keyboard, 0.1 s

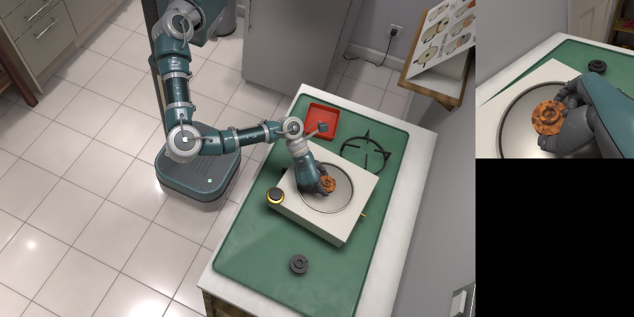R 314 1109 583, 65 76 -5, -9 1 -100, 35, tips 15 11 125, 15 79 126, 6 43 74, -10 40 66, -21 39 59. Base. Camera 1216, 3 85 52, 100 -3 0

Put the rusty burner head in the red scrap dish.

> x16 thumb 0 6 -2 index 1 -6 -2
